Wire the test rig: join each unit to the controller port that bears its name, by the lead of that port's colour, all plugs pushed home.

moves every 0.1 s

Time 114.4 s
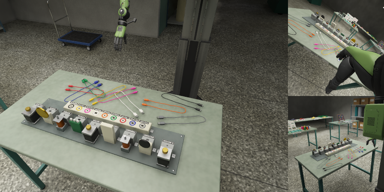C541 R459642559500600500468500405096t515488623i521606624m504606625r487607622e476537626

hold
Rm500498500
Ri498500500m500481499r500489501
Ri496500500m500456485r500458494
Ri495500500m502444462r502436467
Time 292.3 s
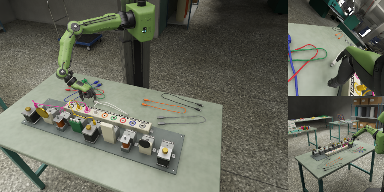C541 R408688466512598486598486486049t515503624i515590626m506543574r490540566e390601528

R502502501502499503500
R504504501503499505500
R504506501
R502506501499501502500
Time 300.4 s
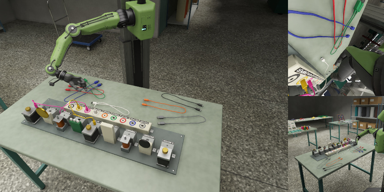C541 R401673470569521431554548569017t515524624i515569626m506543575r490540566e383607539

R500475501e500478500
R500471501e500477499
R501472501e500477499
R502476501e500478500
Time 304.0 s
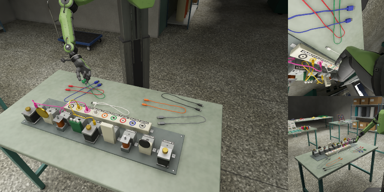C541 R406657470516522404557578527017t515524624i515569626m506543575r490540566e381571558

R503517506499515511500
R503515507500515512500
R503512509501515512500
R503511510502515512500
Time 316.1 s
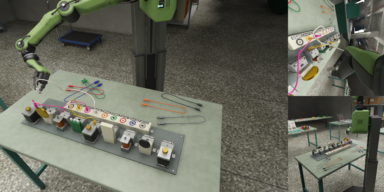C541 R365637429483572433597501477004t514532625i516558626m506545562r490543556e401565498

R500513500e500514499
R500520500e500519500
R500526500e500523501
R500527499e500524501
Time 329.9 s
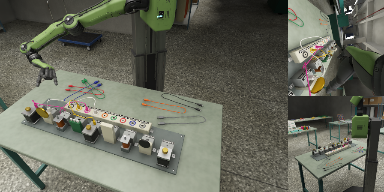C541 R366641445502570429598483486071t515488623i515605624m506544574r490540566e402583500

R502477500e500478500
R501477501e500478500
R501476501e500478500
R501478501e500479500
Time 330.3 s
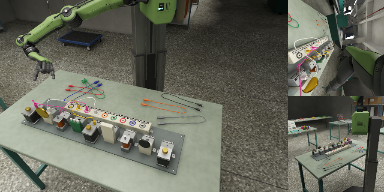C541 R366631445502570429598483486071t515488623i515605624m506544574r490540566e402573500

R501477500e500478500
R502478500e500479500
R502477500e500478500
R501477500e500479500
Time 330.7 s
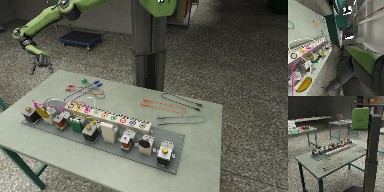C541 R366621445502570429598483486071t515488623i515605624m506544574r490540566e402563500

R501480501e500479501
R501486501e500483502
R501492500e500491501
hold
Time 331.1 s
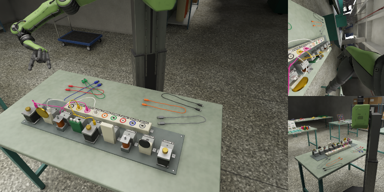C541 R367616445501570429598484486071t515488623i515605624m506544574r490540566e402556501

hold
hold
B496500496
B483500484
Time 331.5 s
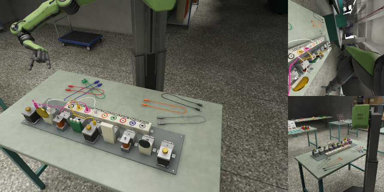C541 R366616446501571429598484485071t515488623i515605624m506544574r490540566e402556501

B468501469
R497499508 B459502459
R497498511 B459502460
B469501471
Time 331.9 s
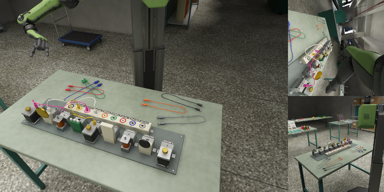C541 R350616483493570429595483474071t515488623i515605624m506544574r490540566e393556529

R503499495 B485500487
R505500488
hold
hold
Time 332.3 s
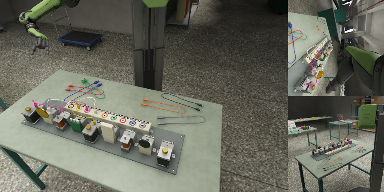C541 R350616483492571430595484473071t515488623i515605624m506544574r490540566e392556535

hold
hold
hold
hold
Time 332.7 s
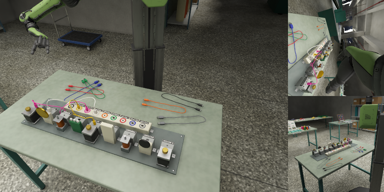C541 R349616486492570429595483473071t515488623i515605624m506544574r490540566e392556535

hold
hold
hold
R497513499498502505500t500514502i500493502
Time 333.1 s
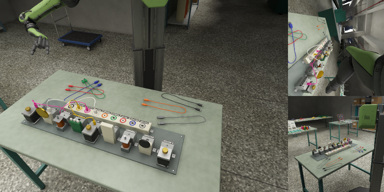C541 R349616485492571430595484473071t515488623i515605624m506544574r490540566e392556535

R494529493497505511500t500516500i500489502
R493541489497507516500t500516497i500488501
R492547489497509519500t500511491i500489496
R492549492499509520500t501512484i500490491
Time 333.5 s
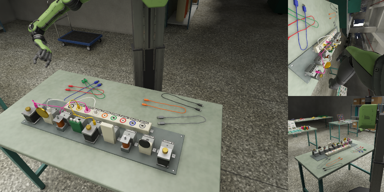C541 R346632481471563428593503464046t515507621i515591625m506544574r490540566e394561539

R494546494500509521500t501509486i501487482
R495542494502508520500t501512490i501489485
R496539493504508520500t501511496i501490491
R497536494505509520500t501510499i501490498
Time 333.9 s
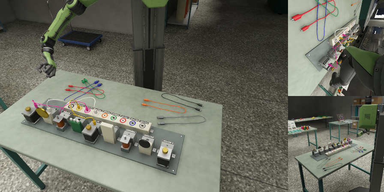C541 R342652478442550436581534453022t517522606i516575608m506544574r490540566e397569543

R499532495506509519500t500503500i500495500
R502529497508508518500t500499500i501495500
R503527498509508517500t500498500i501497500
R503523498510508516500t500499500i500497500
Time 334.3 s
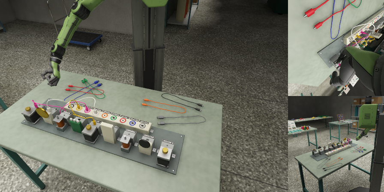C541 R342664477423538449562559449018t517523607i518568608m506544574r490540566e402576544

R504519497511509515500t500503500
R507516498513509514500t500502499i500498499m500500499
R510514499514509513500t500503500i500499500m500500499
R512512500515508512500t500502499i500497499
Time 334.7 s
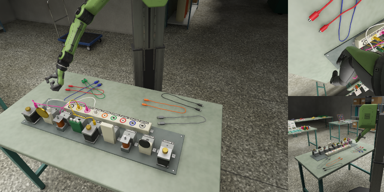C541 R345671476410529467542580456014t517526606i517566607m506543574r490540566e407583543

R514509501516508510500t501505498i501494498m500500498r500500497
R517507502517509509500t501501500i500501500m500500501r499500500
R519506502518509507500r500500501
R522504501519508506500
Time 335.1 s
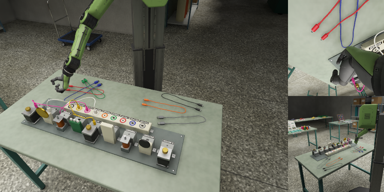C541 R351674478405524483528592472012t518528606i518566607m506543574r490540565e413590539

R526502501520508504500
R530500501521508502500
R534498500522508500500
R542499498523509496500
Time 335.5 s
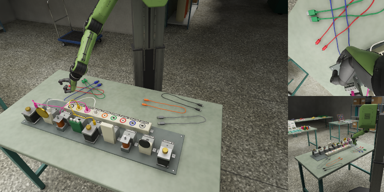C541 R366674478403525503525597503013t518527606i517567607m506543574r490540566e421596531

R550500496524509493500
R557499493524508490500
R560498491522506488500
R562498489521504486500
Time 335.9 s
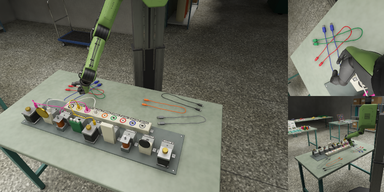C541 R391674476409535522541585532013t518527606i517567607m506543574r490540566e434601516

R561497489520503485500
R561496489518501485500
R561495488516499485500
R561494488515497484500
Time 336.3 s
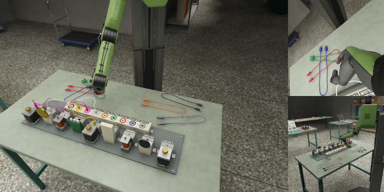C541 R418673471419548533558563552013t518527606i517567607m506543574r490540566e449602502

R561494487514495484500
R561493486512494484500
R561493486511493484500
R560492487510491484500
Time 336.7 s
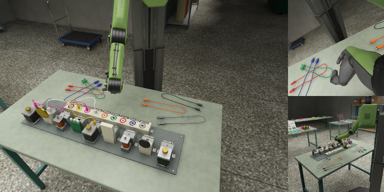C541 R445670465429561535564536568013t518527606i517567607m506543574r490540566e463598491

R560491487509490484500
R560489487507489484500
R561488488507488484500e535485482
R560486489506487484500e535484484
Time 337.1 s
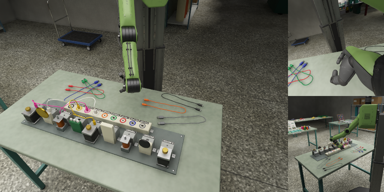C541 R471665460439573531557513581013t518527606i517567607m506543574r490540566e478593483

R560484490505487485500e535480484
R559483492504486485500e535479486
R557482494504485485500e534478489
R548483496503487488500e528482493
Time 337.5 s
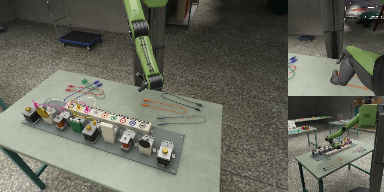C541 R497658456451584524539496592013t518527606i517567607m506543574r490540566e493583477

R536485499503490491500e521488497
R519492500502494495500e511495501
R505497500e503501502
Re499504503
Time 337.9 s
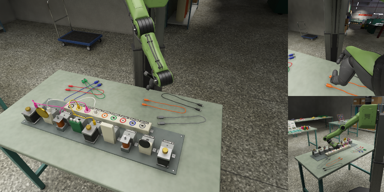C541 R505655456455586523532492594013t518527606i517567607m506543574r490540566e499579476

hold
hold
hold
R500501500
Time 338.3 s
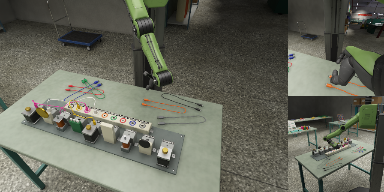C541 R504655456455586523532492594013t518527606i517567607m506543574r490540566e499580476

hold
R500500500
hold
hold
R500502500
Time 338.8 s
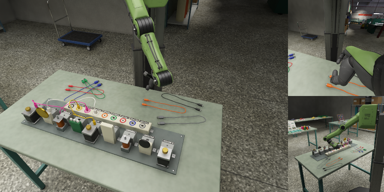C541 R504656456455586523532492594013t518527606i517567607m506543574r490540566e499579475

R500507500e499511503
R500514499e499520504
R500521500500500500500e500524502
R500525499e500518498
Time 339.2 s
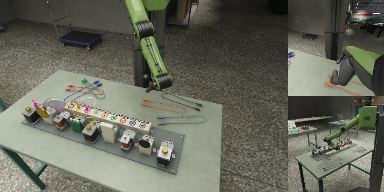C541 R504661456455586523532492594013t518527606i517567607m506543574r490540566e499585476

R500528500e500518497
R501526499e500520499
R501524499e500522500
R501523499e500522500
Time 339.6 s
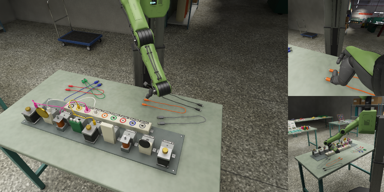C541 R504673456455587522532493594013t518527606i517567607m506543574r490540566e499594475

R501523499e500523501
R501523499e500523501
R500522499e500523501
R500517499e499527503
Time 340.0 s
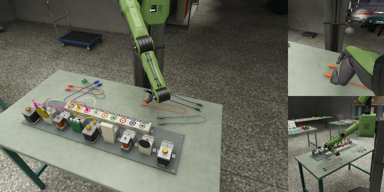C541 R504681456455587522532493594013t518527606i517567607m506543574r490540566e499604475

R500509499e499519504
Re500506502
hold
hold
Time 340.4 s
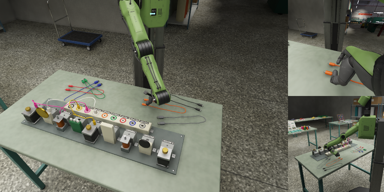C541 R504685456455586523532492594013t518527606i517567607m506543574r490540566e499609476

hold
hold
R500498499499504504500
R500496499497507508500
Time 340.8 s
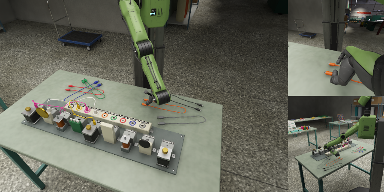C541 R504684456452585523536495593013t518527606i517567607m506543574r490540566e499609476

R500497500498506507500
hold
R500500500
hold
hold
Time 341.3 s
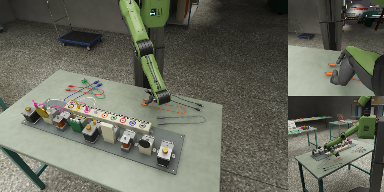C541 R504683456449583524540498592013t518527606i517567607m506543574r490540566e499608476

hold
R500503500e499504502
R500505500e499507502
R500505500e500505501
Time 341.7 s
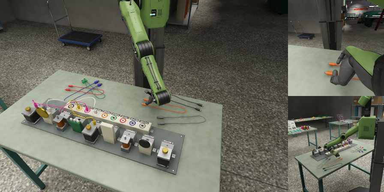C541 R504685456450583524540498592013t518527606i517567607m506543574r490540566e499610476

Re500501500
R500500500
hold
hold
R492513503500496495500e496496495
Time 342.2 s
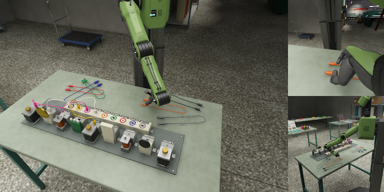C541 R504686456450583523539497592013t518527606i517567607m506543574r490540566e499610476

R484525505500492490500t500503499i500498499m500500499r500500499e493491491
R485524505500493491500t500501500i500499500m500501500e493495493
R490517503499497495500t500503499i501497499m500500499e494502499
R495514502498499497500t500506498i501494498m500500497r500500497
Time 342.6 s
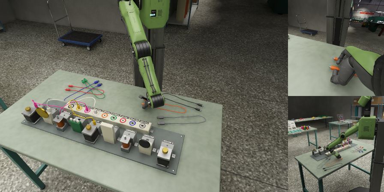C541 R499695458457588520531494595011t518529606i518566607m506544574r490540566e496609474

R498512502498499497500t500509497i501492497
R500508501498499498500t499498501i499502501m500500501r500500501
R500505500
R500502499t500493503i499506503
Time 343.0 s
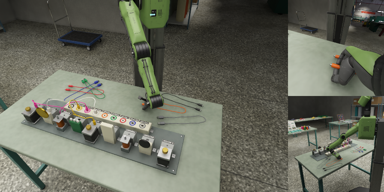C541 R498698458460590517530496595008t517531605i518565607m506544574r490540566e495611475

R500501500500500500500i500502501
hold
R499501500t499496502
Rt499500502i500497500
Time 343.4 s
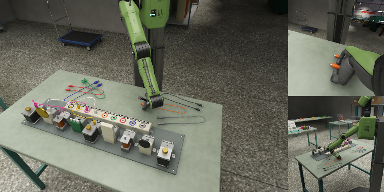C541 R498698458460590517530496595010t518530605i518566608m506544574r490540566e495611475

Rt499502501i500495500
Ri500495500
Rt499503501i500495500
Ri500495500
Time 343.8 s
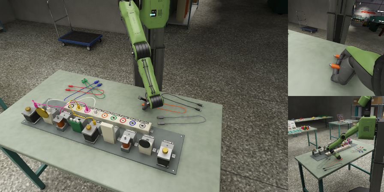C541 R498698458460590516530496595005t518533606i518561608m506544574r490540566e495611475

Ri500495500
Rt499500500i500499499
Rt500500499i501498498
Rt500503498i501496497m500500497r500500497
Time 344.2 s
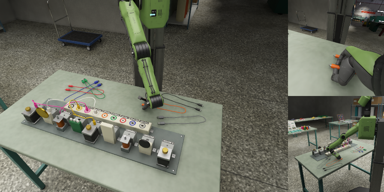C541 R498698458460590516530496595003t518533606i518559608m506544574r490540566e495611475

Rt500505498i501494497
Rm500500497r500500497
Rt500505499i501494498m500500497r500500497
Rm500500497r500500497
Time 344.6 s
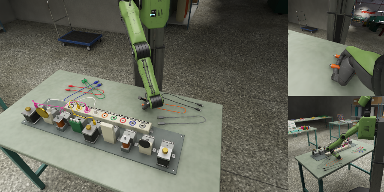C541 R498698458460590516530496595002t518534605i519558607m506544570r490540562e495611475

Rm500500497
Rt500505498m500500497r500500497
R500499501501500500500t500506498i501493497m500500497
R500481500506500503500t501511495i502489494m500500497r500501498
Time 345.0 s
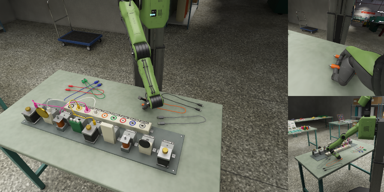C541 R498697458459590518530494595002t518534606i519558608m506544566r490540559e495612476

R501462499511500506500t501513493i502487492r500501498
R502468498509500504500t501511494i502489494m500501498
R501488501504500502500t501513493i501488493m500501498r500501498
Rt502515492i499487492
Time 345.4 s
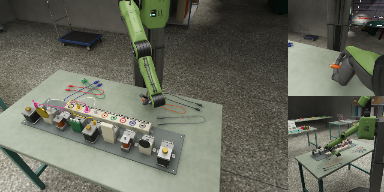C541 R498687458455585526530487594002t517534606i519557607m506545563r490542556e496609474

Rt502511494i501490495r500501499
Rt501506497i500495498m500501499r500501499
R500497500e501494498
R500491500e501488498
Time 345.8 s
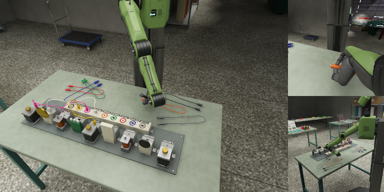C541 R498686458455585527530487594002t518534606i518557608m506546562r490543555e496607473

R500483500t501506497i501494497e501481498
R500477501e501473497
R500472501e503464492
R500472501e502468494
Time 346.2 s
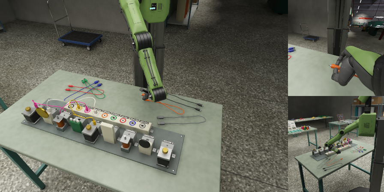C541 R498675458454585526530487595002t518534606i518557608m506546562r490543555e497595471

R500476500e501475498
R500479501e500480501
R500477501e500479500
R500477501e500477500
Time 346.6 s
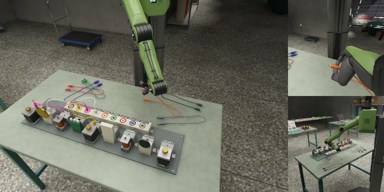C541 R498667458454585526530487595002t518534606i518557608m506546562r490543555e497585471

R500478501e500478500
R500479501e499481502
R500482500e498492508
R500489500e498498508
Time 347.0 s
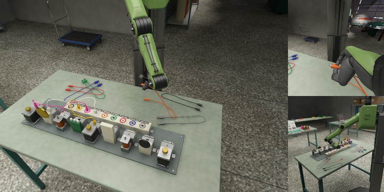C541 R498657458455585526530487594002t518534606i518557608m506546562r490543555e497578472

Re499499503
hold
hold
hold
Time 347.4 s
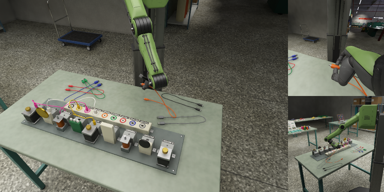C541 R498657458455585526530487594002t518534606i518557608m506546562r490543555e497577473

hold
R496501496496505504500
R491504492492510509500
R487505489489515513500e489514507
